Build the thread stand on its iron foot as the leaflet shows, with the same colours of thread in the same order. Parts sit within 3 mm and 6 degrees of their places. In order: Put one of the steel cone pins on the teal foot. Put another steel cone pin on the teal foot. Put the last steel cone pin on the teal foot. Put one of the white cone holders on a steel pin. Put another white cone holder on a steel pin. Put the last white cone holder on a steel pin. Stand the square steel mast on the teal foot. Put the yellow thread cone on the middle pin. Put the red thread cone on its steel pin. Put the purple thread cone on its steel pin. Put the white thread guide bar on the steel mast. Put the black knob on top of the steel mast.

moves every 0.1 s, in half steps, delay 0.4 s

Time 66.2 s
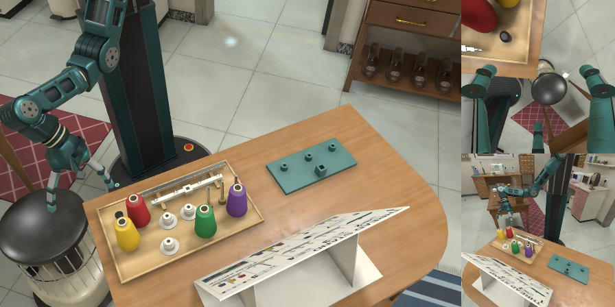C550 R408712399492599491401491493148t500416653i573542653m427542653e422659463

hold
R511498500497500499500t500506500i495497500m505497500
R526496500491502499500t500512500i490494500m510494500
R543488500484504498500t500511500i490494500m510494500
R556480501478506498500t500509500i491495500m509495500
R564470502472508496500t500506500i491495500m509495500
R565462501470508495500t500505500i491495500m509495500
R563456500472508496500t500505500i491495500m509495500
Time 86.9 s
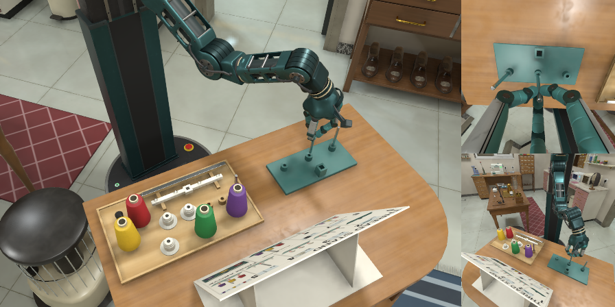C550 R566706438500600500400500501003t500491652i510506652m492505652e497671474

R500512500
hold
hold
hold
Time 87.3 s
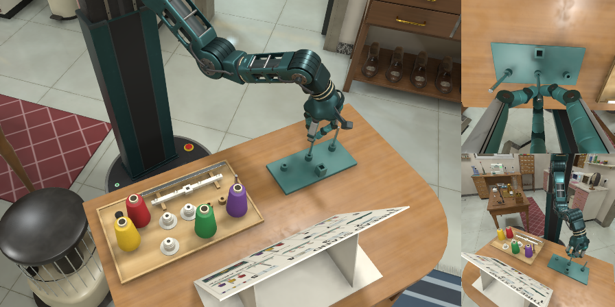C550 R566708438498600499400498501003t500491652i510506652m492505653e498671474

R500508500
R500518500t500504498i494496496m506497496
R500518500t500501499i498499499m502499499
R500510500t500499500i501500500m499500500
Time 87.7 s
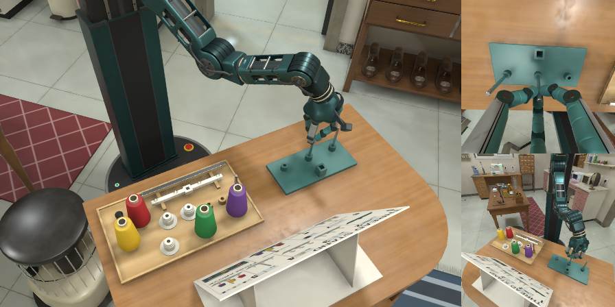C550 R566710438498600498400498501003t500491652i510506652m492505653e497672475

Rt500499500i501501500m499501500
Rt500498500i502501500m498501500
Rt500498500i502501500m498501500
Rt500494500i505503500m494503500
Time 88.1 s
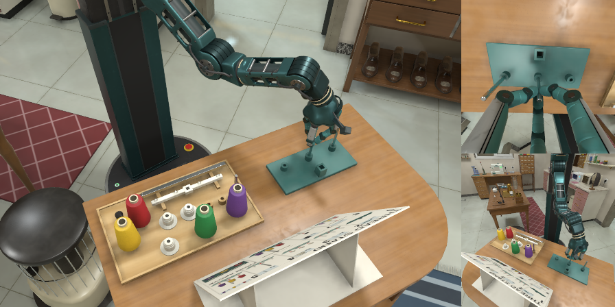C550 R566713438498600499400498501005t500491652i511506652m491505653e497672475

Rt500492500i506503500m493504500
Ri504502500
Rt500496500
R500492500
R500472500
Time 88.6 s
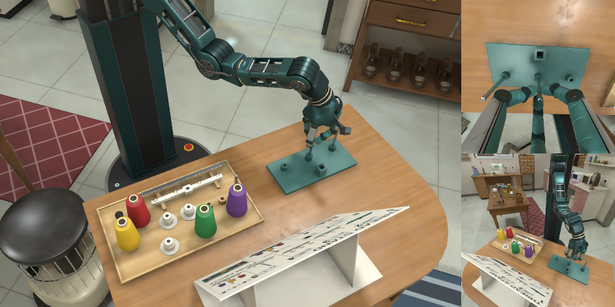C550 R566713438498600499400498501011t500487652i513508652m488507653e497673475

R497448497497502497500t500498500i501501500m499501500
R491426493489506489500
R479416487484508483500
R464420476481512480500
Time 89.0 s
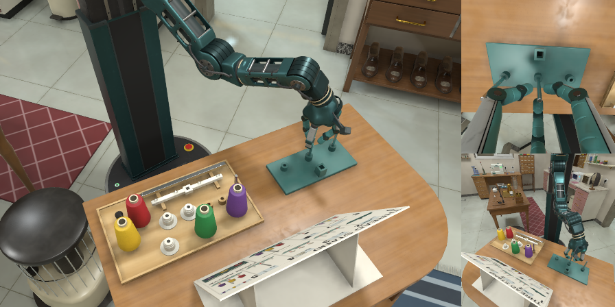C550 R566713438498600499400498501023t500481652i517510652m483510653e497672475

R451432464481514480500
R435448453483516479500
R424462447484516483500
R419476445488518487500
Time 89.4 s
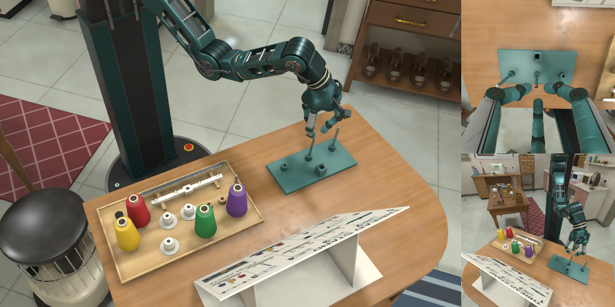C550 R564698436506599491400506505025t500479652i518510652m482510653e496674475

R414488444494518492500
R413502447503518497500
R414514449510518503500
R415526451514518507500
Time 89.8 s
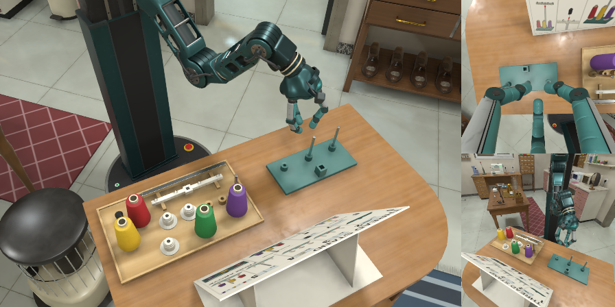C550 R551686426519595476404523514026t500479652i518510652m482511653e487680474

R417538456518518512500
R422550463523516514500
R434560471526514515500
R452566479523512514500
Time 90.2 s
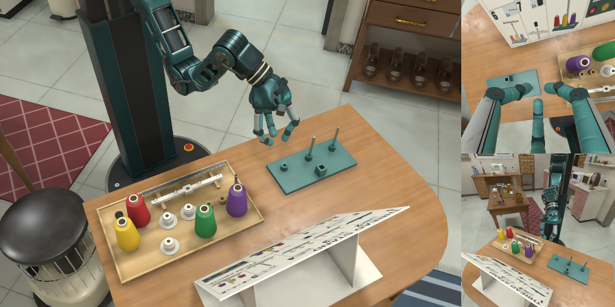C550 R532685415519595474407526527026t500479652i518510652m482511653e477683470

R471562486518508512500
R486550493513506510500
R495532498507504506500
hold
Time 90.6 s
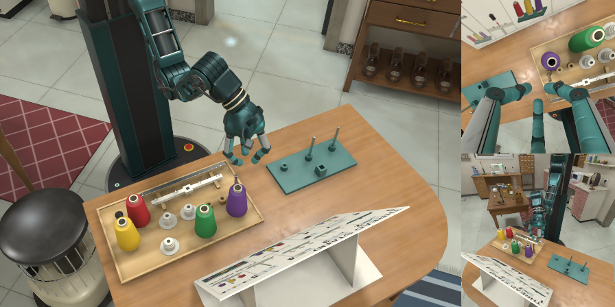C550 R515696407508599489410512542026t500479652i518510652m482511653e470683465

R501502502
R500500500500500500500
R500500500
hold
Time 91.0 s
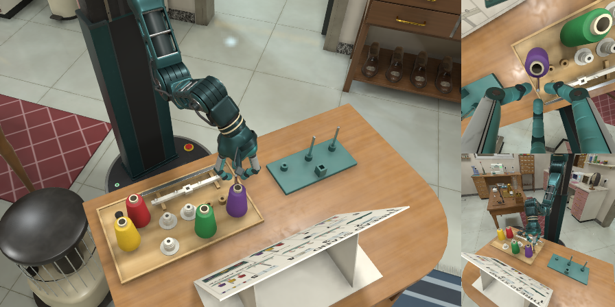C550 R510707405500600500412500547026t500479652i518510652m482511653e468683464

R500506500
R500516500
R500526500t500502500i499500500m501499500
R500530500t500503499i496498499m505497498
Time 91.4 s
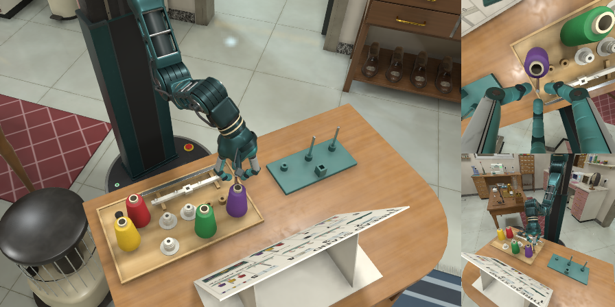C550 R510708405500600500412500547026t500479652i518510652m482511653e468683464

R500526500t500501500i499499500m502499500
R500518500t500501500i499499500m502499499
R501510502t500504499i496497498m505497498
Rt500499500i500500501m501500500
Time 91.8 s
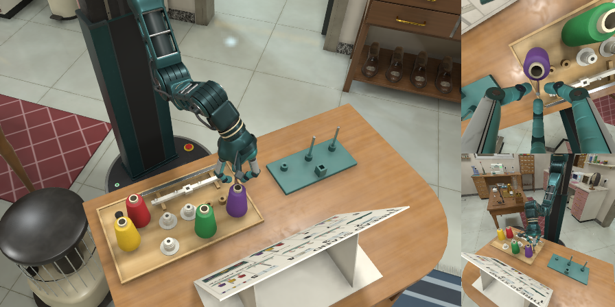C550 R510710405500600500412500547026t500479652i518510652m482511653e468684465

R500500500t500502499i496498499m504498499
Rt500500501i501501501m499501501
Rt500503501i497498501m502499501
Rt500503501m502499501
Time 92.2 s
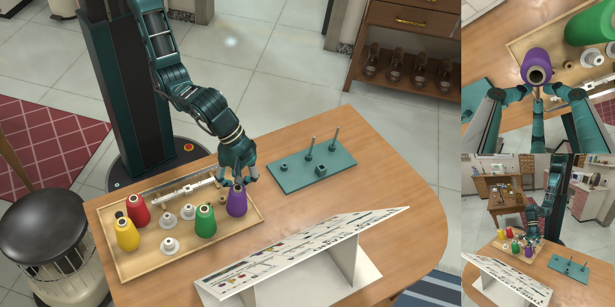C550 R511715405500600500412500547019t500481652i516509652m485509652e467685466

Rt500505500i496498500
Rt500505500i495497500m504498500
Rt500505500i495497500m504498500
Rt500505500i495497500m504498500
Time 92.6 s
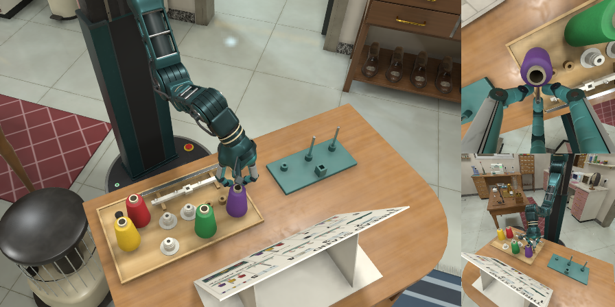C550 R511715405500600500412500547015t500483652i514508653m487507652e467685466

Rt500501499i498499498m501499499
Rt500504498i494497496m505497497
Rt500506496i491495494m509495494
Rm508495495
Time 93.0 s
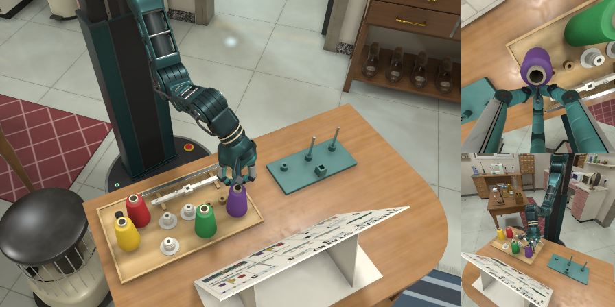C550 R511715405500600500412500547006t500489653i509505653m490506653e467685466

hold
hold
R500478500
R501456502500498500500
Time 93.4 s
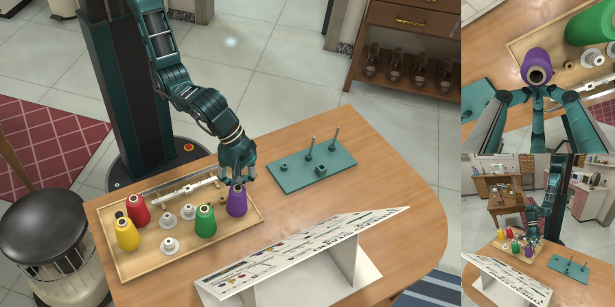C550 R511715405500600500412500547004t500489652i508505652m491505652e467685466

R507442506
R518440512500498500500
R537444528500494500500
R556450542503488501500
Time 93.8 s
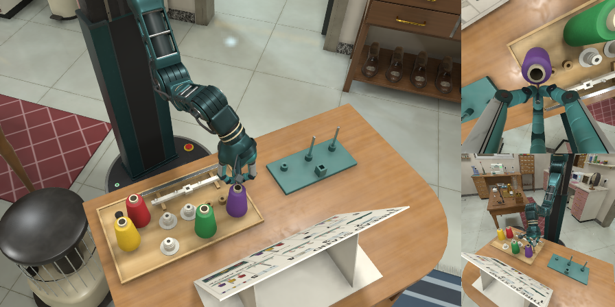C550 R511712405500600500412500547004t500489652i508505652m491505652e467685466

R573464552503484501500
R584480558500484500500
R587498559500484500500
R587514555500482500500
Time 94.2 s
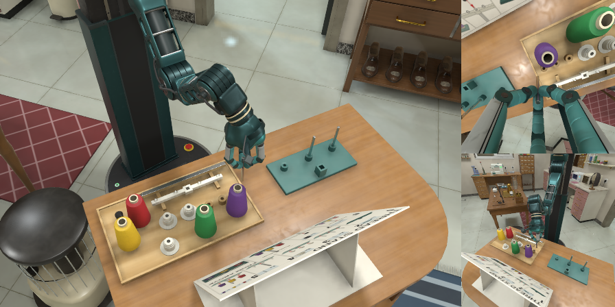C550 R516700410500600500410500543004t500489652i508505652m491505652e472681463

R577530544500484500500
R561540533499488498500
R539542521501494497500
R517536510502496499500
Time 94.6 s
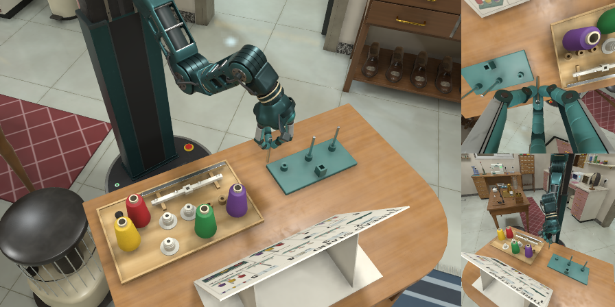C550 R535697422500600500405500532004t500489652i508505652m491505652e482678466

R505520502
R500506500499500498500
hold
hold
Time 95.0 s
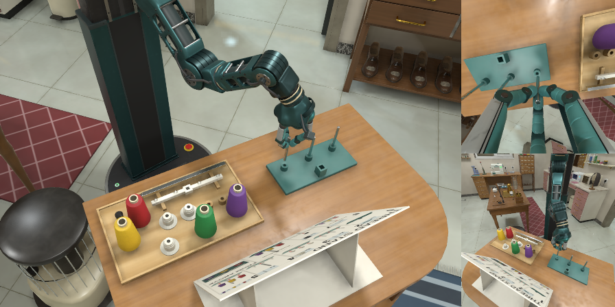C550 R546705429499600500403499524004t500489652i508505652m491505652e487679471

R499508498
R499518498497500499500
R499520498
R498518501
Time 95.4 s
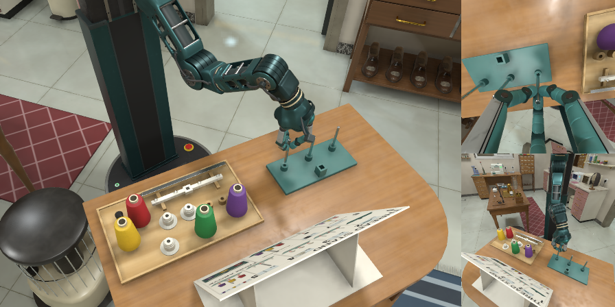C550 R546707429500600500403500524004t500489652i508505652m491505652e486679472

R500510500
hold
hold
hold
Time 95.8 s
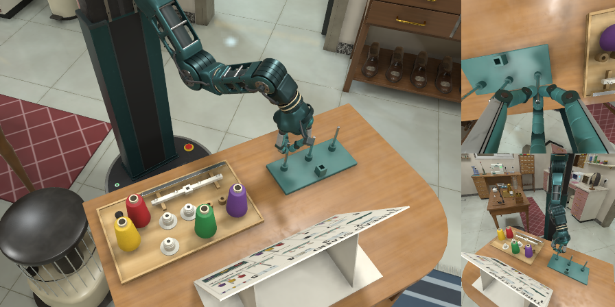C550 R546710428500600499403501524004t500489652i508505652m491505652e485681473

R500510500
R500518500t500504498i494497497m505496497
R498516501t500501499i498499499m502499499
R500510500t500499500i501500500m499500500
Rt500499500i501501500m499501500
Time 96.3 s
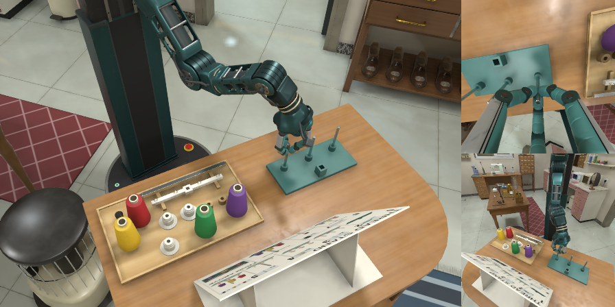C550 R546711428500600499403501524004t500489652i508505652m491505652e485681473

Rt500498500i502501500m498501500
Rt500498500i502501500m498501500
Rt500494500i506503500m495503500
Rt500494500i507504500m494503500
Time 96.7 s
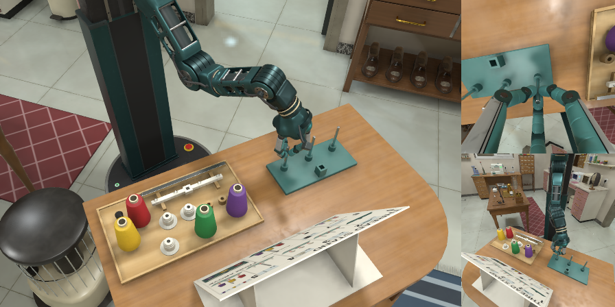C550 R546714428500600499403501524005t500488652i509505653m491505652e484682474

Rt500495500
Ri503502500
R500496500
R500478500
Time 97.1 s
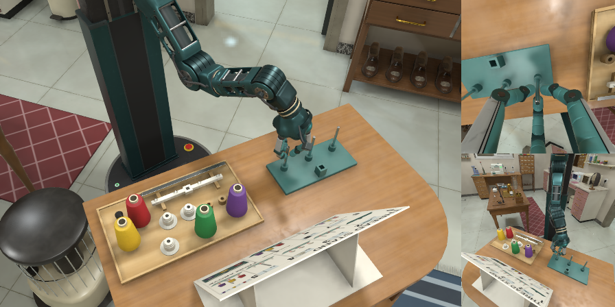C550 R546714428500600499403501524011t500486652i512507652m488507652e484682474

R497456499499500498500
R492438497491500493500
R485428489480502489500t500496500i503502500m496502500
R469432478475502486500t500491500i508504500m492505500
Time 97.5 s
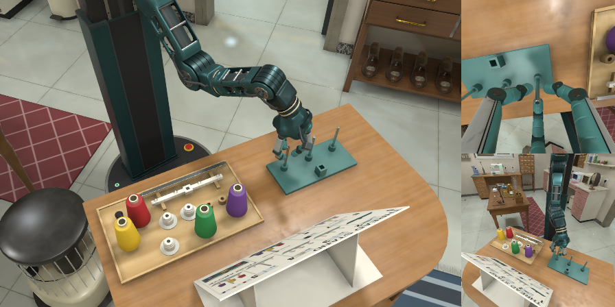C550 R546714428500600499403501524022t500481652i517510652m484510652e484682474

R455444464472502485500
R442458454472504484500
R432468450471504482500
R422480448472504484500
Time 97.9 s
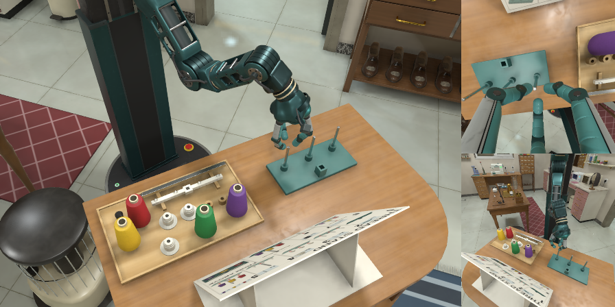C550 R544700426507599489403510524025t500479652i518510652m482510652e484682474

R415488446472504485500
R413496447478504488500
R411502448483504490500
R410508448491504493500
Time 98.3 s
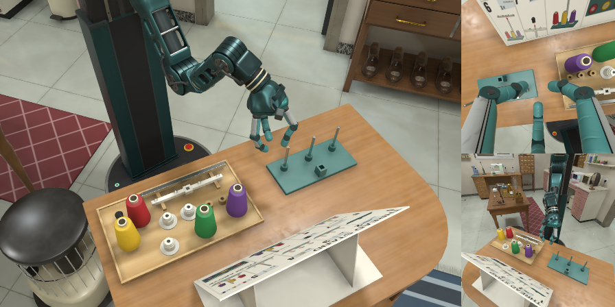C550 R531691416520592467406528522040t500472652i524514652m476514652e475687475

R409514451497504497500
R410520455503504503500
R411524457511504506500
R412530458518504508500
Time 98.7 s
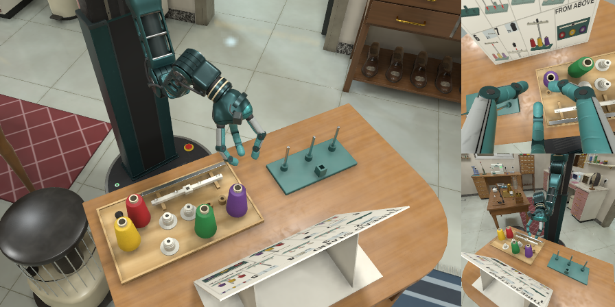C550 R512690404526584453410539520040t500472652i525514652m475514652e461693477

R413538462524504512500
R417544467528504515500
R425550470530504516500
R436558476531504518500
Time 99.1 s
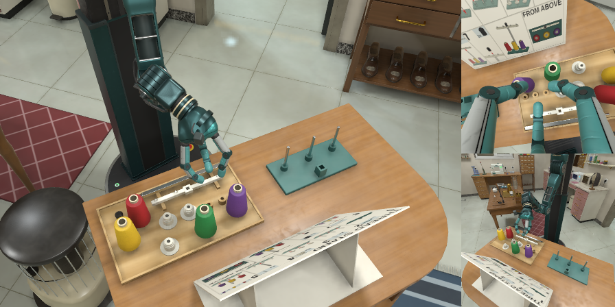C550 R492694394524587456410537524040t500472652i525514652m475514652e452693474

R447566483531504518500
R462570487528502516500
R475568491525502514500
R487554495519502509500
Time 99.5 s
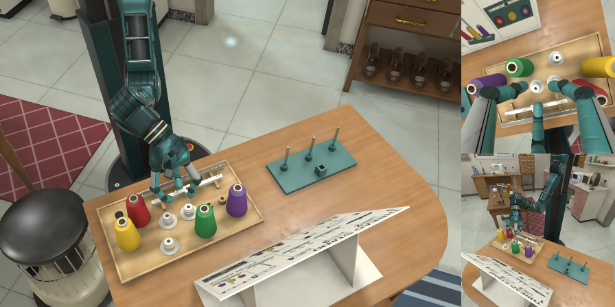C550 R474705387513596476408521533040t500472652i525514652m475514652e447688465

R497538499511502506500
R500518500
hold
R501500502
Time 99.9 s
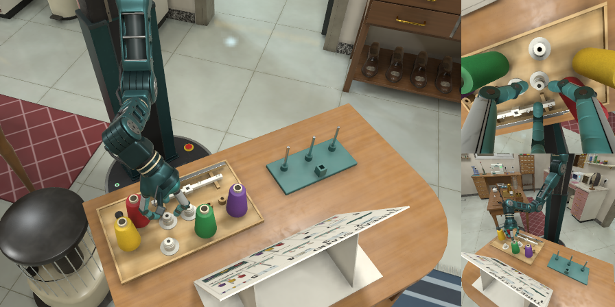C550 R466720385502600497407503537040t500472652i525514652m475514652e446683457

hold
R502498499
R501484497
R498470496
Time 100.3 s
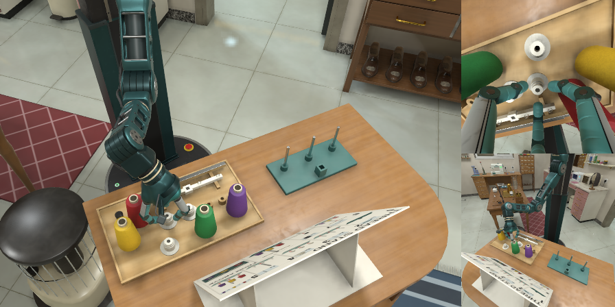C550 R466724385500600500407500538040t500472652i525514652m475514652e446682456

R497474488
R496488484
R496510491
R497528497
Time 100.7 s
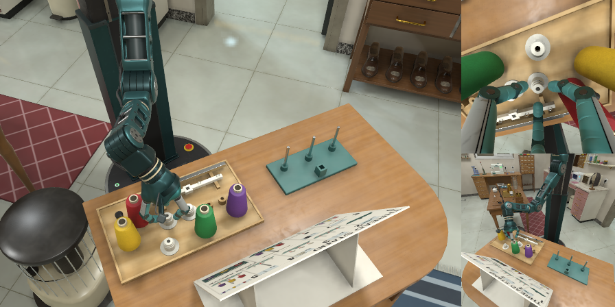C550 R466722385500600500407500538040t500472652i525514652m475514652e446681456

R499532503
R501528508501502502500
R500516506
R501504502500500500500
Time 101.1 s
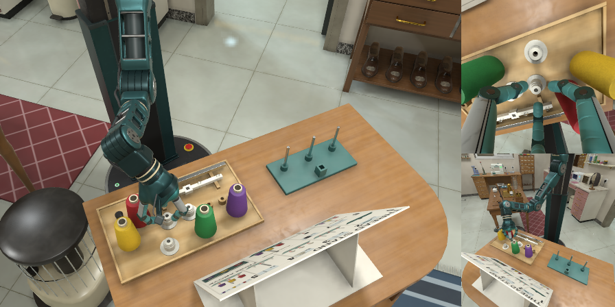C550 R465721383500600500407500538040t500472652i525514652m475514652e446679453

R500500500
hold
R500504500
R500514500
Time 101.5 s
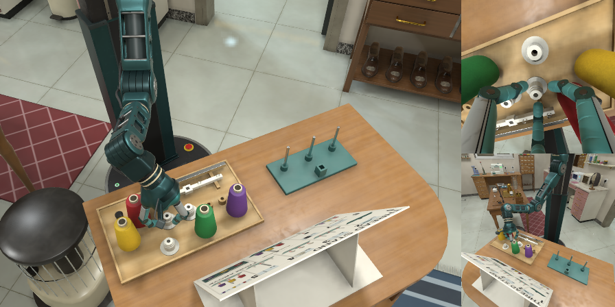C550 R465726384500600500408500538040t500472652i525514652m475514652e446681455

R500526500
R500534500
R500532500t500503500i497498500m502499500
R500524500t500505500i496498500m504498500
R500524500i496498500m501499502
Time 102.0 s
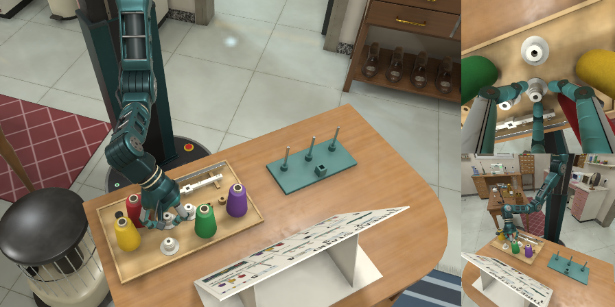C550 R465728384500600500408500538040t500472652i525514652m475514652e446681455

Rt500505500i496497500
Rt500505500i496497500m500500502
Rt500505500i496497500
Rt500499500i495497500
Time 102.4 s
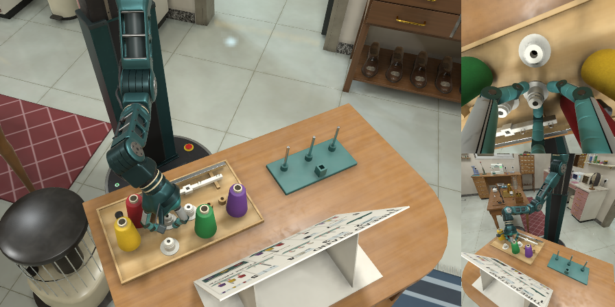C550 R465732384500600500408500538036t500474652i523513653m477513650e446681455

Rt500499500i495497500m497502502
hold
R498518501i494497499
R499498503
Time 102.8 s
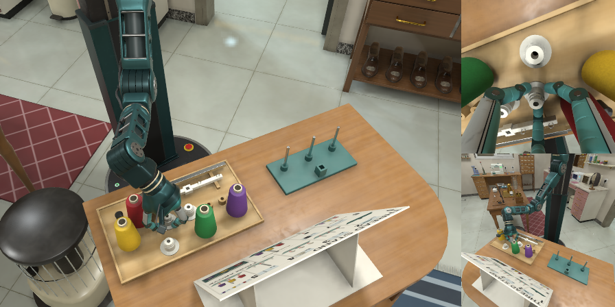C550 R465732384500600500407500538029t500478653i518510653m478513650e446681455

R502470504i494497499m497502502
R510430503t500501500i498499499m499500501
R518402506498498501500t500508497i492495495m509495497
R533398512500496500500t500514494i485492491m517490493
R551408518502494499500t500504500i498499501m503498500
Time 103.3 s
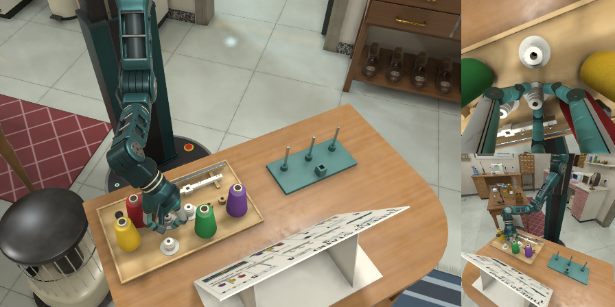C550 R465731383500600500408500538028t500477652i516509653m477513651e446681455

R567420522500494500500t500499503i502501504m500500503
R580434527500494500500t500498503i504502505m497502504
R588446535502492499500t500502501i499499502m501499502
R593456542502492499500t500505500i497498500m504498500
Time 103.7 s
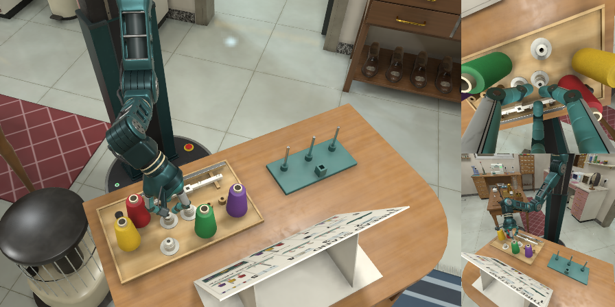C550 R469713385500600500407500537012t500484650i506503649m482510650e448679453

R596468545500492500500i497498500m504498500
R598474544500492500500t500504500m505497500
R596480545502492499500t500505500
R598484549502492499500t500505500m505497500
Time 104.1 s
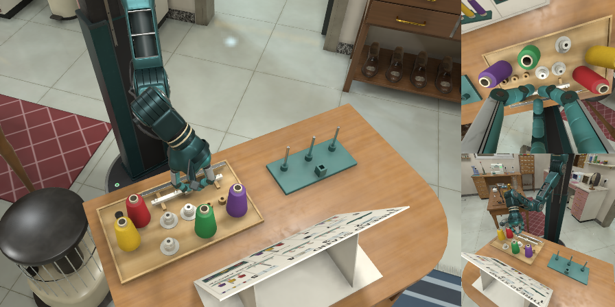C550 R486698391500600500405500532012t500485652i507504652m482510652e457676451

R597488551500494500500t500505500m505497500
R597490551500494500500t500506500m505497500
R597492553499492498500t500505499m505497500
R596496554499492498500m506497499
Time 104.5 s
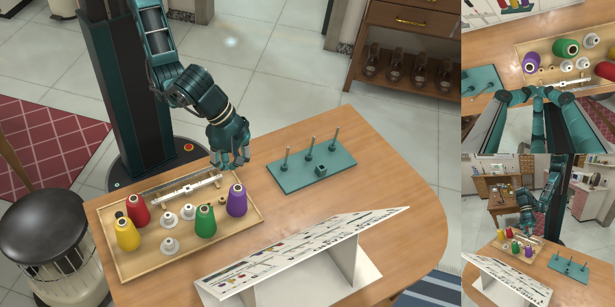C550 R507692401500600500403500526004t500489653i505503653m487507653e469674454

R596500554500494500500t500507497i494496497m505497497
R596500554500496500500
R594500556t500506497
R593504559501498497500t500506497
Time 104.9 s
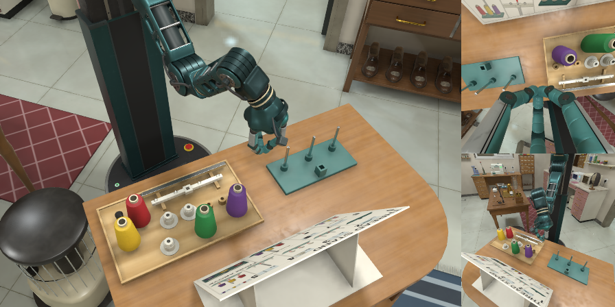C550 R529689413500600500402500521000t500492654i506504654m491505653e481672458

R593508557
R591512558i494497496m505497497
R591514558
R589520559
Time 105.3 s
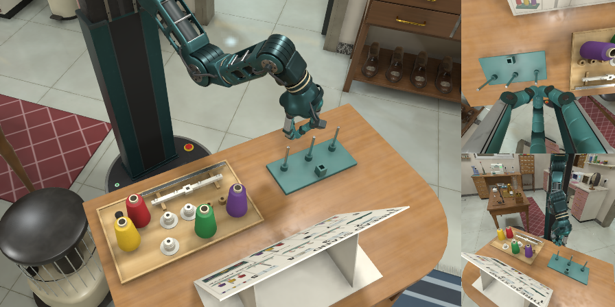C550 R550689425499600500402499518000t500493654i506504654m492504653e493669465

R578528552
R562534541t500505497
R538536525
R518532512i495497497
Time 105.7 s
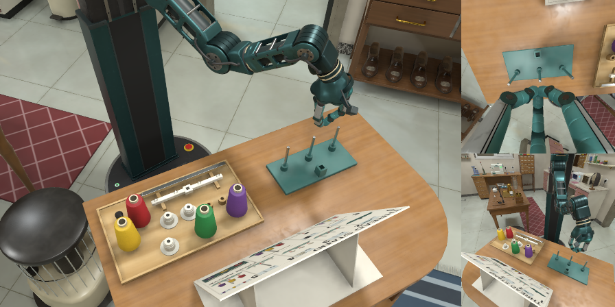C550 R570692438500600501401500517000t500493654i506504653m492504653e503663472

R505520502t500505497
R500506500
hold
hold
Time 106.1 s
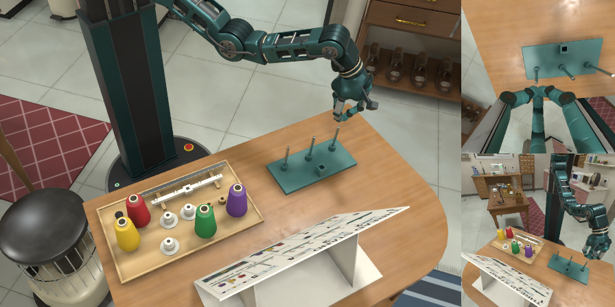C550 R584698447500600501401500517000t500492654i506504653m493504653e510659478

R496484495495500498500t500504497
R489466489491500493500i496498497
R472456475486502486500t500498499i502501499m500500499
R453456459481504484500t500486500i513507500m490506500
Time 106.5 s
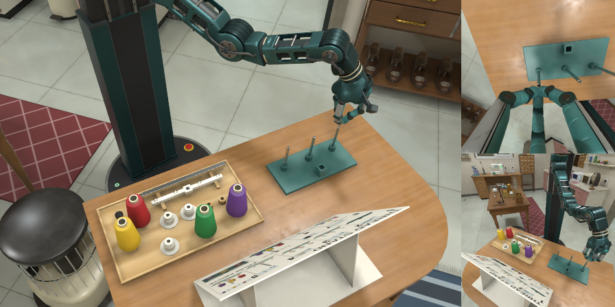C550 R585701447500600500401500517000t500492653i506504653m493504653e510660479

R434464445477504481500t500481499i520511500m484510500
R425474438476504478500t500481500m484509500
R418482436474506478500t500489500
R414488438475506480500t500496500m495503500
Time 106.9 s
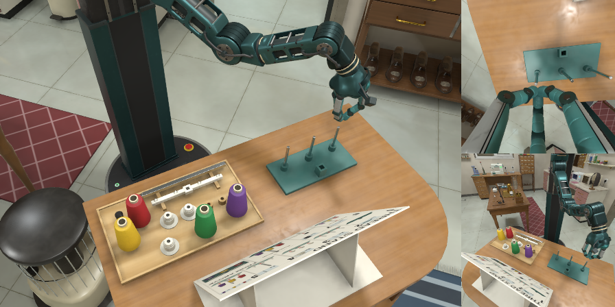C550 R582695445506600494402507517000t500491653i507504653m493504652e507664479

R413492441477506481500i501501500
R413496441480506482500
R409500442481506484500
R408502445484506487500
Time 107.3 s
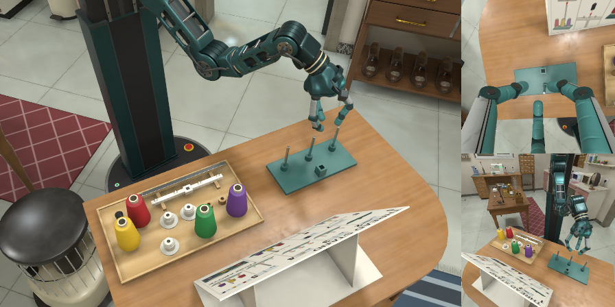C550 R567688431522594475405526518039t500471652i525514653m477513652e493678478

R410504448489506489500t500501500i499499499
R409506451493506492500
R407508452496506495500i499499500
R406510454499508498500
